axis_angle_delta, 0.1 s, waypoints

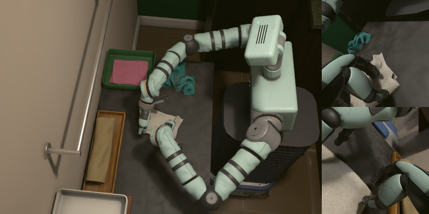R 554 163 40, 6 1 -100, 18 98 2, 32, tips 12 17 104, 18 62 105, 3 62 105. L 443 177 40, 0 1 -100, 18 98 1, 35, tips 13 -16 104, 18 -63 105, 4 -63 105. Base. Camera 444 799 1471, 3 -46 -89, -100 -9 2

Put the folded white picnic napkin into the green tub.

right position: 0.0 -0.1 -1.0; gripper: 3.2; thumb: 0.1 0.0 0.0; index: 0.0 0.0 0.0; middle: 0.0 0.0 0.0
left position: 0.3 0.0 -1.0; rotation: -0.06 0.31 0.95 1.0; thumb: 0.0 0.0 0.0; index: 0.0 0.0 0.0; middle: 0.0 0.0 0.0
base: 0.1 0.0 0.0
